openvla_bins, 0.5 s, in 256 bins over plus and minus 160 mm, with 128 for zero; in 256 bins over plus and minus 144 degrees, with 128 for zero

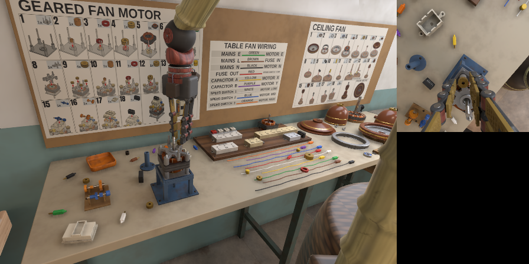R -57 7 671, -3 91 41, 89 22 -41, 25. Camera 459, 4 -91 -41

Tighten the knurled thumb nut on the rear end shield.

127 133 129 129 87 110 0
